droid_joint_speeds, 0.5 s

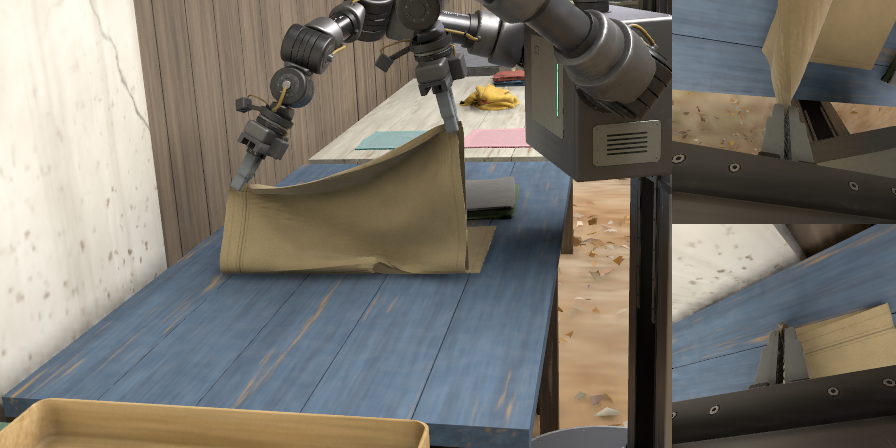R joints 108 5 -113 75 -57 -8 7, 715 -49 159, 56 9 -82, -34 -88 -33, 4. L joints 128 31 -93 130 -70 47 -4, 337 153 279, -22 -10 -97, -35 -92 17, 3. Torso joints 640. Base. Camera 604 1763 580, -4 -96 -27, -100 6 -7

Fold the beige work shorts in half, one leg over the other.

[-0.04, -0.23, 0.03, -0.24, 0.03, 0.09, -0.13, 1.00, 0.03, 0.19, 0.04, 0.16, 0.00, 0.02, 0.18, 0.95, 0.000, 0.000, 0.000, -0.141]
